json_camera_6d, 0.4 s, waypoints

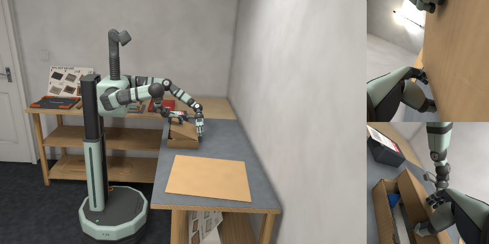R -54 17 1853, 19 85 49, 86 -38 34, 59, tips 12 5 104, 17 76 105, 4 76 105, -11 75 102. L 114 90 1868, 15 98 16, 5 -16 99, 50, tips 12 -8 104, 20 -70 105, 5 -70 105, -9 -34 56. Base. Camera 831, 5 -92 -38
{"right": {"position": [-0.054, 0.017, 1.853], "rotation": [-0.477, -0.355, 0.804, 0.859, -0.382, 0.341], "gripper": 0.059, "thumb": [0.012, 0.005, 0.104], "index": [0.017, 0.076, 0.105], "middle": [0.004, 0.076, 0.105], "ring": [-0.011, 0.075, 0.102]}, "left": {"position": [0.114, 0.090, 1.868], "rotation": [-0.987, 0.142, 0.069, 0.045, -0.164, 0.985], "gripper": 0.050, "thumb": [0.012, -0.008, 0.104], "index": [0.020, -0.070, 0.105], "middle": [0.005, -0.070, 0.105], "ring": [-0.009, -0.034, 0.056]}, "base": [0.000, 0.000, 0.000]}

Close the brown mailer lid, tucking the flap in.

{"right": {"position": [-0.064, 0.029, 1.859], "rotation": [-0.475, -0.356, 0.805, 0.877, -0.270, 0.398], "gripper": 0.049, "thumb": [0.008, 0.011, 0.104], "index": [0.017, 0.075, 0.105], "middle": [0.004, 0.075, 0.105], "ring": [-0.011, 0.075, 0.102]}, "left": {"position": [0.112, 0.091, 1.868], "rotation": [-0.988, 0.136, 0.077, 0.054, -0.165, 0.985], "gripper": 0.050, "thumb": [0.012, -0.008, 0.104], "index": [0.021, -0.070, 0.105], "middle": [0.005, -0.070, 0.105], "ring": [-0.009, -0.034, 0.056]}, "base": [0.000, 0.000, 0.000]}
